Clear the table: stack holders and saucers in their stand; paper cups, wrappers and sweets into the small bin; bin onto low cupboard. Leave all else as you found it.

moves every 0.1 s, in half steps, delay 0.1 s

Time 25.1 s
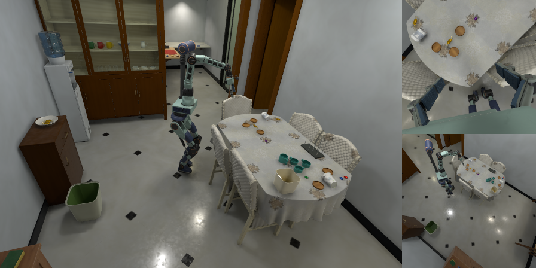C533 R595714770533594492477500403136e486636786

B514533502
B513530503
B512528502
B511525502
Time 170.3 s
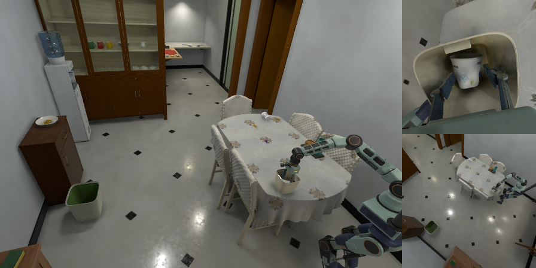C533 R687800554500600500474500597083e768696548

hold
R498500501
hold
hold
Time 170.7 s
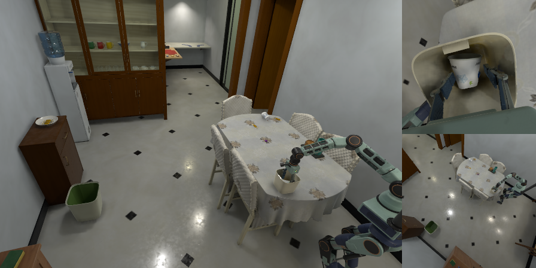C533 R687800554500600500474500597083e768696548

R500466500
R500428500500500500497
R502396495501500502500e523450492
R503390488499500507472
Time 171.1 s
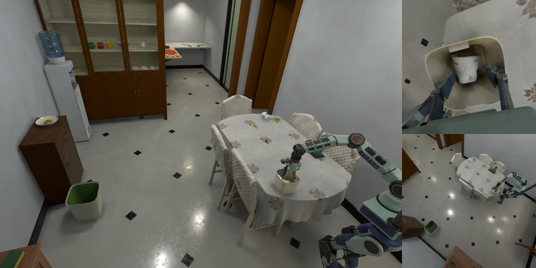C533 R687789554499600500474500597081e770692547

R506406466497502526500
R511432444495504542461
R515466438495504546500
R511492444494504540480
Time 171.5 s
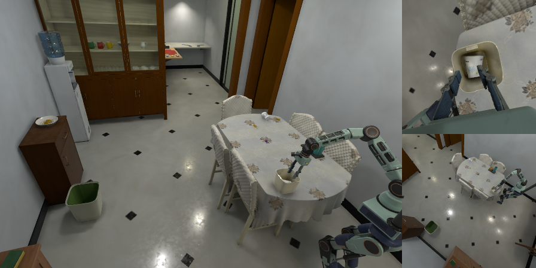C533 R689771546477597499476495597042e785676546

R507504459496502529500
R505504473498500519500
R502504486498500510500
R501502493497500503500
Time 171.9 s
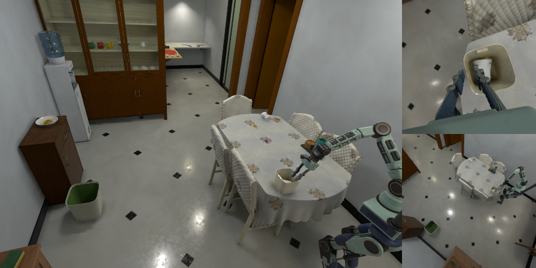C533 R691772538459591498479493597029e797668545

hold
hold
hold
R504516500498498501500e503514512
R506534499498496501500e501520517
